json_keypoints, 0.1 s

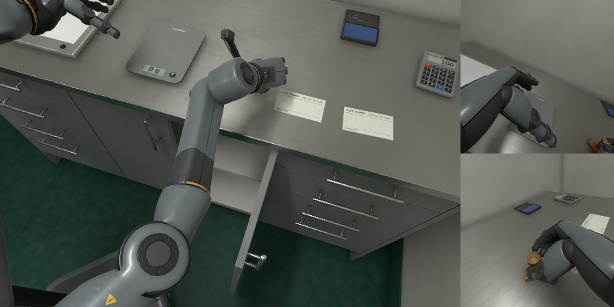R 745 235 980, 20 66 -73, 95 -30 0, 31, tips 17 22 123, 26 69 125, 6 69 124, -14 68 121. L 445 384 1136, 81 -15 -57, -20 -98 -2, 96, tips 17 13 122, 29 -106 124, 6 -107 125, -18 -107 121. Camera 409 -226 1546, 23 43 -87, 89 -45 2
{"right": {"points": [720.7, 156.5, 1067.4, 720.8, 242.8, 980.2, 769.6, 227.5, 980.1], "thumb": [17.2, 21.6, 123.4], "index": [25.5, 69.2, 124.7], "middle": [5.6, 69.2, 124.4], "ring": [-14.5, 68.1, 121.3]}, "left": {"points": [348.3, 402.9, 1204.3, 434.0, 327.6, 1135.2, 456.8, 441.4, 1137.0], "thumb": [16.8, 12.6, 122.0], "index": [29.1, -105.9, 123.5], "middle": [5.6, -106.9, 124.6], "ring": [-18.0, -107.0, 121.0]}}

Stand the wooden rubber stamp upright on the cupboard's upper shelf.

{"right": {"points": [720.6, 156.3, 1067.4, 724.6, 241.4, 980.2, 765.7, 228.5, 980.2], "thumb": [17.2, 25.6, 123.4], "index": [25.6, 64.2, 124.7], "middle": [5.6, 64.2, 124.4], "ring": [-13.5, 62.1, 121.3]}, "left": {"points": [348.3, 402.4, 1204.4, 433.9, 327.3, 1135.3, 456.7, 441.0, 1137.2]}}
